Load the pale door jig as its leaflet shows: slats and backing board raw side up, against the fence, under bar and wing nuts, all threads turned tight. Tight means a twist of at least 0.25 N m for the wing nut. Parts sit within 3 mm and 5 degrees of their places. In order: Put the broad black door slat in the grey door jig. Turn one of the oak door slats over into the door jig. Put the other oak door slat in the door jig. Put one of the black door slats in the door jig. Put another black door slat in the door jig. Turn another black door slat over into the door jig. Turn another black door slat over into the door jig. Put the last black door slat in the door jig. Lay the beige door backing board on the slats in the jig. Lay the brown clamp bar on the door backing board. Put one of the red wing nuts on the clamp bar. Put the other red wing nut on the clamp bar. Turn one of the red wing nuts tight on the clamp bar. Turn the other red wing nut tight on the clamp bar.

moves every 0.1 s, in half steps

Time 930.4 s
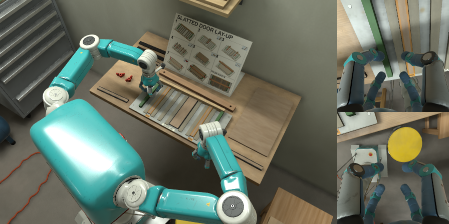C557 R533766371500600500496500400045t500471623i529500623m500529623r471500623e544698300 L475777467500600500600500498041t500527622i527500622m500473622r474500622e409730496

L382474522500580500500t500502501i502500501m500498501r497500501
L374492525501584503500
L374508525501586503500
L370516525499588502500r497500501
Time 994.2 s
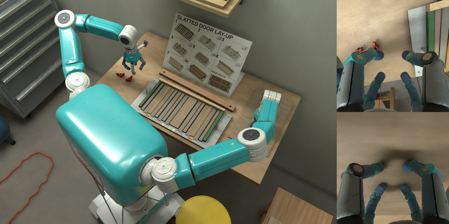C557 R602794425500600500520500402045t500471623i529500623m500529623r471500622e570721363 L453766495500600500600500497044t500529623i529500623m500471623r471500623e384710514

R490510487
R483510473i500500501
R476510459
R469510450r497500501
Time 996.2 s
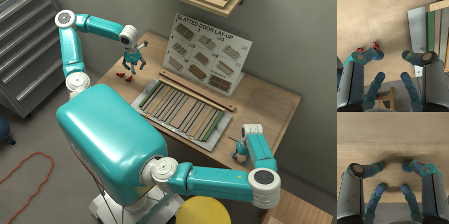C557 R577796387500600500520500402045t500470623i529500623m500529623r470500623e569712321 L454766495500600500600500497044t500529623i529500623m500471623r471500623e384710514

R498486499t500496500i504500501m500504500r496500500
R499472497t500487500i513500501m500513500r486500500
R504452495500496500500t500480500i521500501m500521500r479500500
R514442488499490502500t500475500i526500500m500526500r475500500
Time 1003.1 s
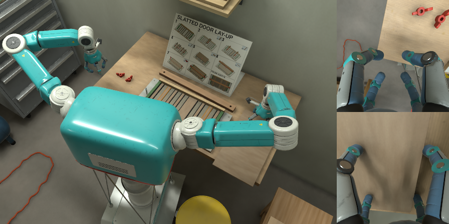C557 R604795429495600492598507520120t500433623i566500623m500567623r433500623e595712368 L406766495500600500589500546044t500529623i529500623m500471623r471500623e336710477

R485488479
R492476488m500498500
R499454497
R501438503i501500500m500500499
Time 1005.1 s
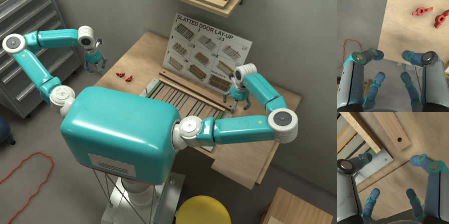C557 R570771442497600497587501450080t500450623i543500623m500543623r458500623e594707376 L406766495500600500589500546044t500529623i529500623m500471623r471500623e336710477

R387470552504574495500t500509500i488500500m500488500r512500500
R397470548503570497500t500509500i488500500m500488500r512500500
R420476535501554498500t500512500i489500500m500488500r511500500
R447484523501534498500t500512500i495500500m500494500r505500500
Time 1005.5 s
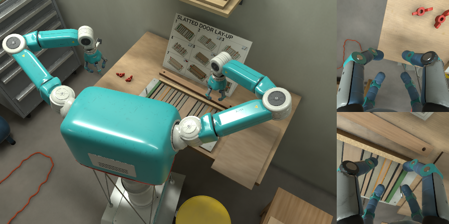C557 R548766452499600500554500416055t500461623i529500623m500530623r471500623e592704395 L406766495500600500589500546044t500529623i529500623m500471623r471500623e336710477

R476492510501518498500t500512500i495500500m500495500r504500500
Rt500503499i495500499m500495499r505500499
R499498497t500508497i484500494m500484494r516500494
Rt500502499i498500499m500497499r502500499
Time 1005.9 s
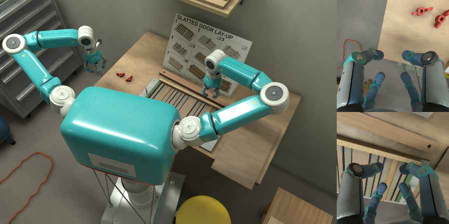C557 R545765454500600500547500412037t500471622i521500622m500521622r479500622e591703398 L406766495500600500589500546044t500529623i529500623m500471623r471500623e336710477

Rt500510498i490500496m500489496r510500496 B500500499
Rt500501502i507500503m500507503r493500503 B500500493
Rt500504499i496500499m500496499r504500499 B500500480
R501498498t500498502i508500503m500508503r492500503 B500500463
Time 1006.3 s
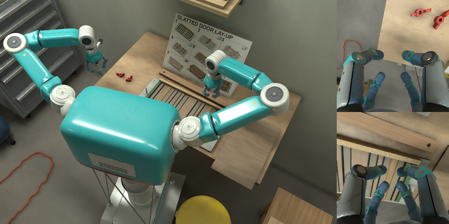C557 R546765452500600500545500411028t500477622i519500621m500518622r481500621e591703395 L408767496500600500589500545044t500529623i529500623m500471623r471500623e338710479

L501496498 B500499450
R503498499t500498501 L502498501 B500497441
B500496432
L503498499 B500494429
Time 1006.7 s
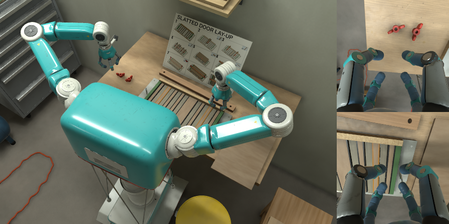C557 R554765435500600500529500404034t500476623i524500623m500524623r476500623e589703372 L425766502500600500596500529044t500529623i529500623m500471623r471500623e353710498

R499498497m500501500 B500492428
B501489429
B501487435
B500485445
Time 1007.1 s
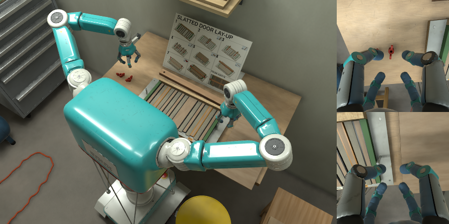C557 R560765415500600500510500401035t500475623i524500623m500524623r476500623e580703344 L447766506500600500599500510044t500529623i529500623m500471623r471500623e377710518

B500483456
B500481466
R502498501 L500498500 B500480477
B499479488
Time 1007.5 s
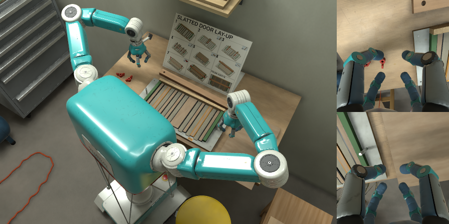C557 R561765403500600500499500400035t500475623i524500623m500524623r476500623e574703332 L460767507500600500600500498044t500529623i529500623m500471623r471500623e389710525

R496496498 L494496498 B494478495
B485478497
R496496498 B474480487
B465482483
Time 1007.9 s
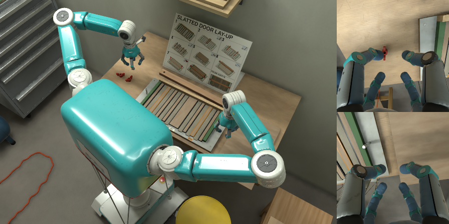C557 R557765403500600499502499400035t500475623i524500623m500524623r476500623e571703331 L451767503500600499600500502044t500529623i529500623m500471623r471500623e379710516

B457483484
B449484486
B443485487
R496496498 L494496498 B440487487
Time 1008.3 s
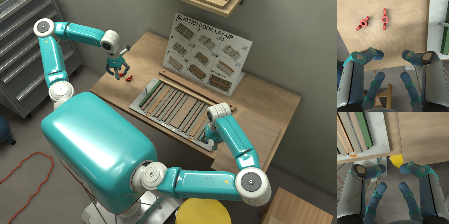C557 R539765387500600500504500400035t500475623i524500623m500524623r476500623e557703317 L431766484500600500600500504044t500529623i529500623m500471623r471500623e360710498

B437488487
L498498499 B436490488
B439491487
B443492487
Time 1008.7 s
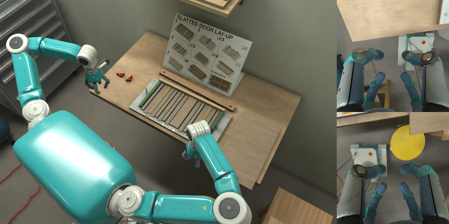C557 R520765369500600500507500400035t500475623i524500623m500524623r476500623e540703299 L410766463500600500600500507044t500529623i529500623m500471623r471500623e338710475

L502498501500498500500 B448493487
B455495486
B464495484
B474496485
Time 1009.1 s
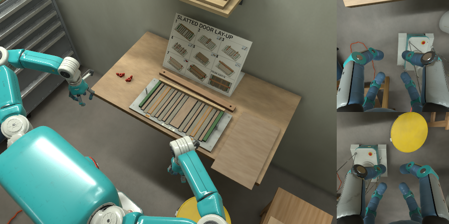C557 R507765355500600500509500400035t500475623i524500623m500524623r476500623e528703286 L395766447500600500600500509044t500529623i529500623m500471623r471500623e323710458

B485496484
hold
R501498498
hold
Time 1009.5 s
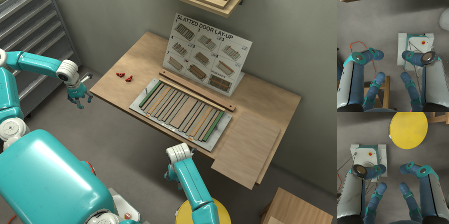C557 R505765349500600500506500400035t500475623i524500623m500524623r476500623e524703280 L396766445500600500600500507044t500529623i529500623m500471623r471500623e324710457

hold
hold
hold
hold
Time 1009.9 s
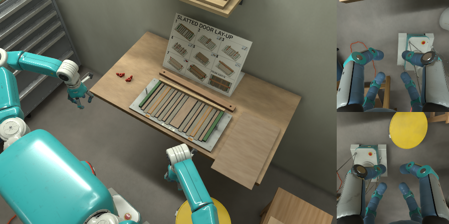C557 R505765349500600500506500400035t500475623i524500623m500524623r476500623e523703279 L396766445500600500600500506044t500529623i529500623m500471623r471500623e324710457

hold
hold
R507502505510500507500 B500500500
R517510512525500513500
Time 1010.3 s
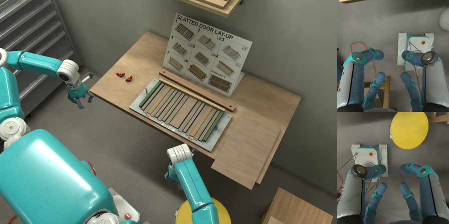C557 R505766350498600503506503400035t500475623i524500623m500524623r476500623e523704278 L396766445500600500600500506044t500529623i529500623m500471623r471500623e324710457

R529518519543500521500
R538526529559500525500
R543528531566500519500
R541530531568498509500
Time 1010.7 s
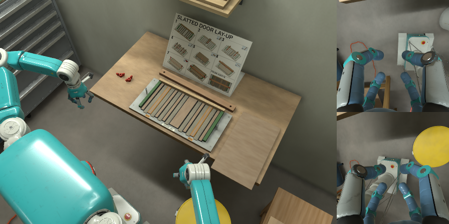C557 R513771357483590541503542409035t500475623i524500623m500524623r476500623e521710263 L396766445500600500600500506044t500529623i529500623m500471623r471500623e324710457

R538530527566500498500
R538532527562502487500
R536532524557506479500
R531530520550510474500
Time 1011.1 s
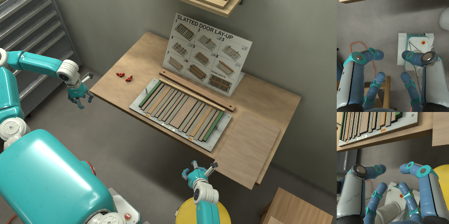C557 R520776363487567573505574433035t500475623i524500623m500524623r476500623e519715257 L396766445500600500600500506044t500529623i529500623m500471623r471500623e324710457

R518520514535508480500e508500512 Le498500499
R508508508519506486500e508482523 Le501500498
R507502505511506489500e506480522
R507506503508506491500e506490518
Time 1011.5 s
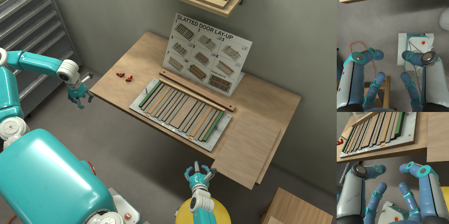C557 R524780366499549587513586451035t500475623i524500623m500524623r476500623e520713260 L396766445500600500600500506044t500529623i529500623m500471623r471500623e324710458

R507508503508506491500
R506506502510506491500
R506504502510506491500
R506506502509506489500
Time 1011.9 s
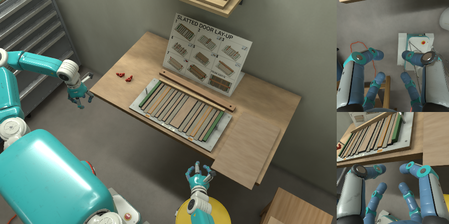C557 R526782367508542590517589457035t500475623i524500623m500524623r476500623e521713262 L396766445500600500600500506044t500529623i529500623m500471623r471500623e324710458

R509514508516512478500
R517524512522524468500e527534548
R519530510521536461500e533550566
R518528508515542459500
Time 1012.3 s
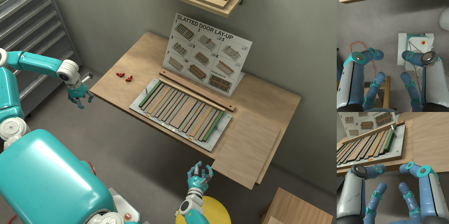C557 R530786370531526592529589465035t500475623i525500623m500524623r476500623e526720272 L396766445500600500600500506044t500529623i529500623m500471623r471500623e324710457

R517526507508548460500
R517526505501554461500
R514524502493558466500
R511522500487560470500e500570602
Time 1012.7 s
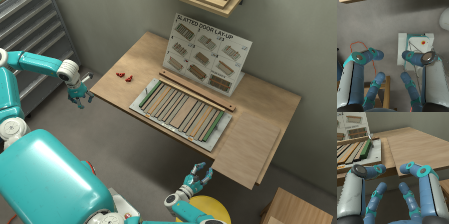C557 R535792370563513576538581455035t500475623i525500623m500524623r476500623e531734292 L396766445500600500600500506044t500529623i529500623m500471623r471500623e324710457

R506516501487550479500e494552585
R504510500490534487500
R503504499494520493500
hold
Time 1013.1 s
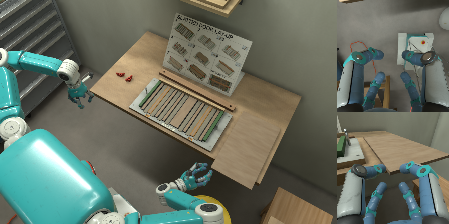C557 R537796369586509550530571436035t500475623i525500623m500524623r476500623e529743305 L396766445500600500600500506044t500529623i529500623m500471623r471500623e324710457

hold
hold
hold
hold
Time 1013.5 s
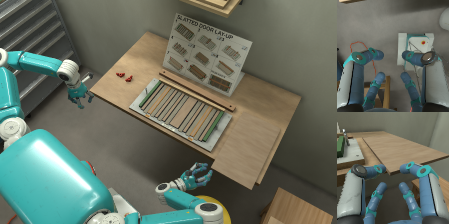C557 R537796369586509550530571436035t500475623i525500623m500524623r476500623e529743305 L396766445500600500600500506044t500529623i529500623m500471623r471500623e324710458

R501496498
R503496499
hold
hold
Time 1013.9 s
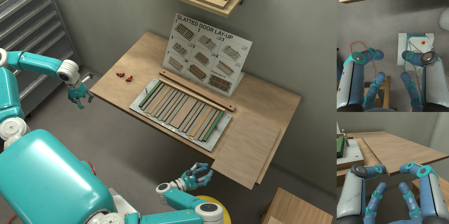C557 R537796369586509550530571436035t500475623i525500623m500524623r476500623e529743305 L396766445500600500600500506044t500529623i529500623m500471623r471500623e324710458

R498496499
R498496499501500498500
R506500502502500496500
R513504505502500496500
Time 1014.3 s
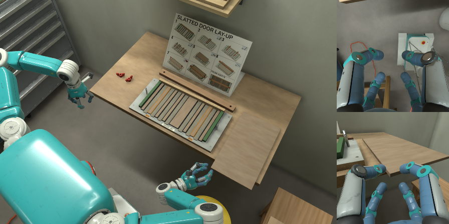C557 R537796370586507550531571437035t500475623i525500623m500524623r476500623e529743305 L396766445500600500600500506044t500529623i529500623m500471623r471500623e324710458

R525506513503500493500
R533510519505498489500
R536508517504498491500
R532504516
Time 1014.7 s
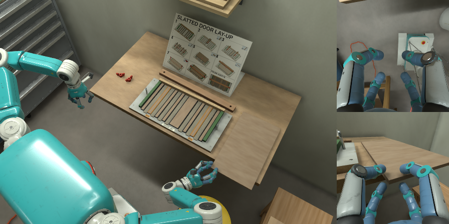C557 R544798373586500550535571439035t500475623i525500623m500524623r476500623e529745307 L396766445500600500600500506044t500529623i529500623m500471623r471500623e324710458

R523500512501500498500
R514498508
R507496503
R502496501
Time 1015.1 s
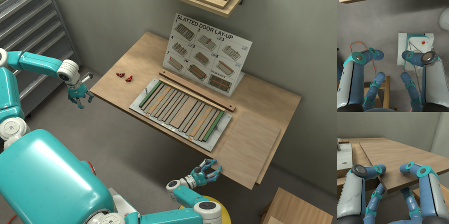C557 R548799375586499550536570439035t500475623i525500623m500524623r476500623e529745307 L396766445500600500600500506044t500529623i529500623m500471623r471500623e324710458

hold
hold
hold
hold
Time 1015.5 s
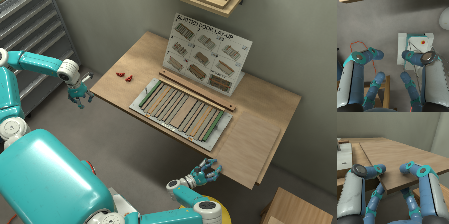C557 R548799376586500550536571439035t500475623i525500623m500524623r476500623e529745307 L396766445500600500600500506044t500529623i529500623m500471623r471500623e324710458

R498498499
hold
R499498497
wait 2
R498496499t500502500i498500500m500497500r502500500
Rt500505500i495500500m500495500r505500500
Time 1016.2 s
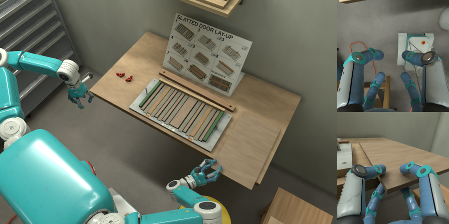C557 R548799375586500550536570439035t500476623i524500623m500524623r476500623e529745307 L396766445500600500600500506044t500529623i529500623m500471623r471500623e324710458

R498494499m500495500
Rt500505500i495500500m500494500r505500500
R500494500t500505500i495500500m500494500r505500500
Rt500505500i495500500m500494500r505500500
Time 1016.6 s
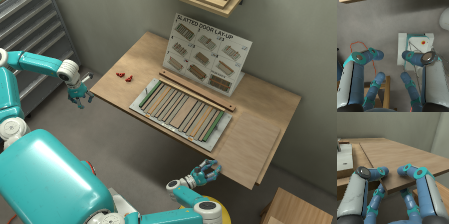C557 R548798375586500550536570439024t500481623i519500623m500519624r481500623e529745307 L396766445500600500600500506044t500529623i529500623m500471623r471500623e324710458

Rt500505500i495500500m500494500r505500500
Rt500503500i495500500m500494500r505500500
R499490497502500496500t500499500i494500500m500494500r505500500
R499478497506500492500i499500500m500499499r506500500
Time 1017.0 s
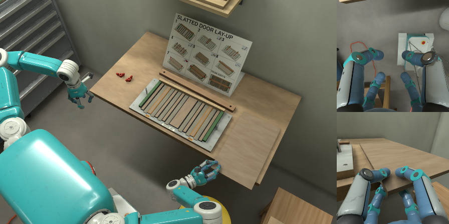C557 R548798375586499550537570439016t500485624i514500624m500514625r486500624e529745307 L396766445500600500600500506044t500529623i529500623m500471623r471500623e324710458

R500460500509500484500t500508496i490500494m500487493r511500494
R500446500510500481500t500522487i471500479m500469477r528500479
R498432499512500483500t500531476i459500460m500458459r539500460
R496420498509498489500t500532473i458500455m500457453r541500455e504458495
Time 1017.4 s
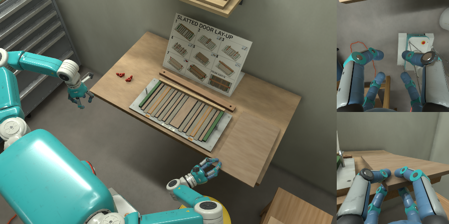C557 R548788375586486550544570444012t500486623i513500623m500512623r488500623e529742306 L396766445500600500600500506044t500529623i529500623m500471623r471500623e324710458

R490416498506492492500
R482422497503484493500r541500456
R466446494504466495500
R449470491503450497500t500531474
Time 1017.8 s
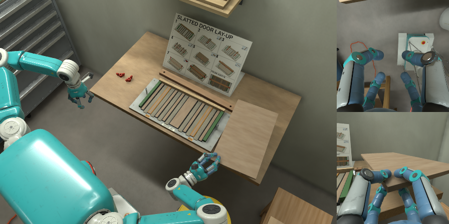C557 R544773375578483561553570452011t500487622i512500623m500512623r488500623e530730299 L396766445500600500600500506044t500529623i529500623m500471623r471500623e324710458

R439484489503442497500e499482430
R439488489504438495500e494490421
R440490488504436495500e492494423
R441490490505436498500e490490437
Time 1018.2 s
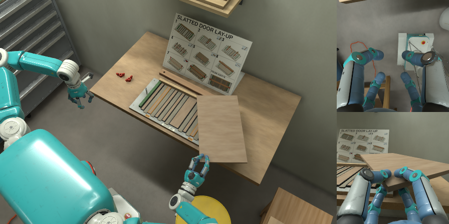C557 R530771374543483589569570480011t500487622i512500623m500512623r488500623e529726283 L396766445500600500600500506044t500529623i529500623m500471623r471500623e324710458

R448492495505436498500e490494457
R454494500505436498500e493500471
R460498502505438498500e498500488
R463500506504438500500
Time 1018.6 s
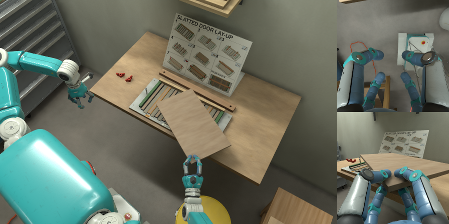C557 R518770374498482598570570514011t500487622i512500623m500512623r488500623e528724275 L396766445500600500600500506044t500529623i529500623m500471623r471500623e324710457

R464500509504438500500
R464502509504442500500
R472512505504454502500
R480528502504466502500
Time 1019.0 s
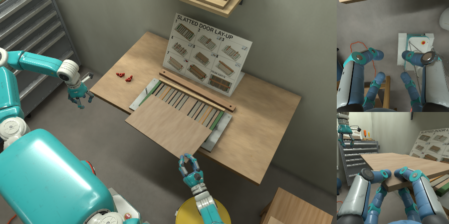C557 R510772375458483589558570541011t500487622i512500623m500512623r488500623e529724282 L396766445500600500600500506044t500529623i529500623m500471623r471500623e324710458

R488542502506482501500
R494550499e506540537
R498540499507500503500
R498526499
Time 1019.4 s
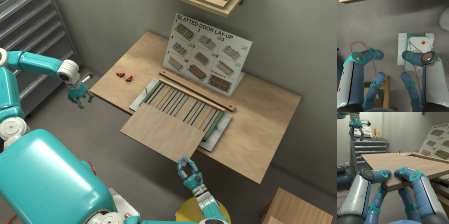C557 R509782375451482585555570546011t500487622i512500623m500512623r488500623e531731290 L396767445500600500600500506044t500529623i529500623m500471623r471500623e324710458

R498508499
R498498499505502504500
R498494499
Ri459501456r541501457
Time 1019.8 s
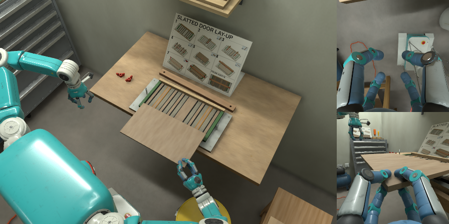C557 R509784375451481585554570546011t500487622i512500623m500512623r488500623e531733291 L396766445500600500600500506044t500529623i529500623m500471623r471500623e324710458

R498494499506500502500
hold
R498498499
R500502500
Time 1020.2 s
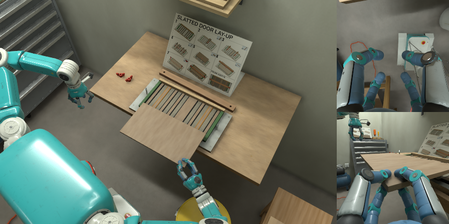C557 R509785375451481585554570547011t500487622i512500623m500512623r488500623e531733291 L396766445500600500600500506044t500529623i529500623m500471623r471500623e324710458

R499506502506500502500
R499510502i459501456m499457453r541501457
R499510502i459501456m499457453r541501457
R497504503504500500500i459501456m499457453r541501457
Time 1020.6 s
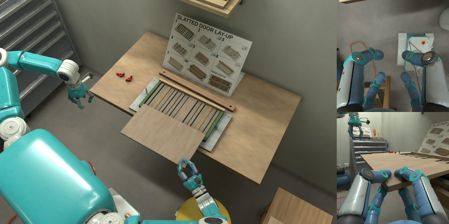C557 R509787376451480585554570547011t500487622i512500623m500512623r488500623e531736292 L396766445500600500600500506044t500529623i529500623m500471623r471500623e324710458

R494500504i459501456m499457453r541501458
R490496504504500502500i459501456m499457453r541501457
R492498503i459501456m499457453r541502458 L504498495
R495500502i459501456m499457453r541502458 L513498490
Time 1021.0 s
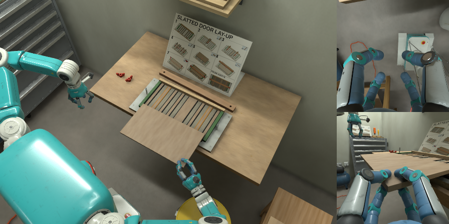C557 R508788377451482585555569546011t500487622i512500623m500512623r488500623e531736293 L396767444500600500600500506044t500529623i529500623m500471623r471500623e325710458

R496504500507500505500i459502456m499457453r541502458 L535500480500498500500
R496506500i459502456m499457453r541502458 L562504467500496500500
R499506502507500505500i459502456m499457453r541502458 L582506456500496500500
R502504505i459502456m499457453r541502458 L588508451500496500500e610502512
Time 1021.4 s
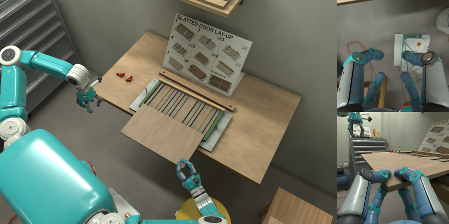C557 R508790377452480585555569547011t500487622i512500623m500512623r488500623e531739294 L406767439500600500600500508044t500529623i529500623m500471623r471500623e340712462

R506500511503500503500i459502456m499457453r541502458 L592508448501496498500e614502503
R509496515501500503500i459502456m499457453r541502458 L594508447501494498500e615506495
R513494521502500501500i459502456m499457453r541502458 L594508447e613502485
R519496528500500500500i459502456m499457453r541502458 L594508448500496500500e607506478
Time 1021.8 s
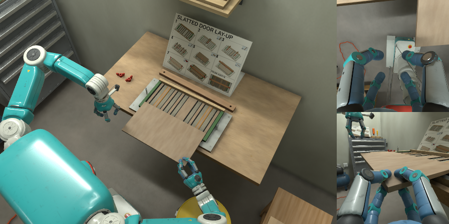C557 R510791380452480586554570546011t500487622i512500623m500512623r488500623e530739296 L427770428500600500599500512044t500529623i529500623m500471623r471500623e365712460

R523494534498500499500i459502456m499457453r541502458 L594506448501496498500e604510470
R523494538498500499500i459502456m499457452r541502458 L594506448501494498500e601510462
R523494538500500500500i459502456m499457452r541502457 L592506448e595510456
R523494538500500500500i459502456m499457452r541502457 L592508448498496499500e589508449
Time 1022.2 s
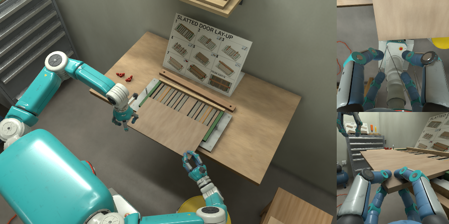C557 R516791388451485586555571544010t500488622i512500623m500512623r488500623e530740302 L450772416500600500599500515044t500529623i529500623m500471623r471500623e388714452

R519494532500500500500i459502457m499457452r541502458 L591508450499494497500
R514494523500502500500i459502457m499457452r541502458 L590506451501494498500
R506494511i459502457m499457452r540502458 L572504459
Ri459502457m499457451r540502458 L549502471501498498500
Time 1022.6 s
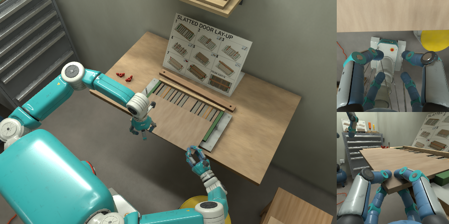C557 R519791394451487586556571542010t500488622i512500623m500512623r488500623e530740306 L468774407499600500598501519044t500529623i529500623m500471623r471500623e405716439

Ri460502457m499457451r540502458 L529500484
Ri460502457m499457451r540502458
Rt499530475i460502457m499457452r540502458
R498496499502500501500i460502457m499457452r540502458
